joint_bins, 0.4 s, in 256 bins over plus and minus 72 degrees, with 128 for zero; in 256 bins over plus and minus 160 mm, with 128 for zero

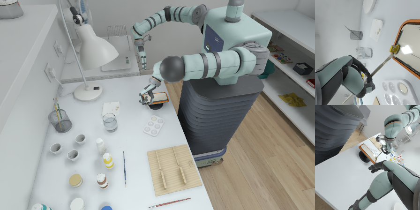R joints 40 73 -40 109 127 -74 -38, 417 -247 126, 0 0 -100, -1 100 0, 81, tips 13 -16 101, 18 94 102, 3 95 103. L joints 99 25 -109 106 94 -120 140, 451 98 98, -1 59 -81, -100 -2 0, 0, tips 15 -30 90, 16 -45 91, 5 -38 54. Torso joints 229. Base. Camera 546 694 756, -17 -66 -73, -98 21 4

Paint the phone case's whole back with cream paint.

128 128 128 128 128 128 128 255 128 128 128 128 128 128 128 128 128 139 116 118 150 146 122 164 0 128 128 128 128 128 128 128 128 128 128 128 128 128
